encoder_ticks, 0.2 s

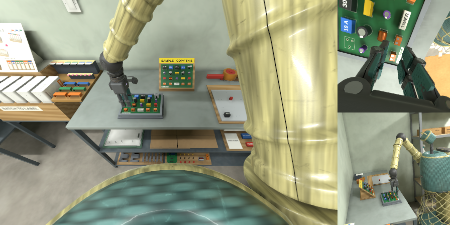R joints 142 -11 40 101 -23 -45 150, 617 192 94, 0 -1 -100, -100 8 0, 28. Torso joints 509. Base. Camera 128 -6 554, 65 -5 -76, -7 -100 0
3669,1923,2507,3203,1783,1531,3756,28,509,0,0,2048

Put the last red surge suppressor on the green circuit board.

3679,1959,2490,3237,1771,1538,3738,28,510,0,0,2048
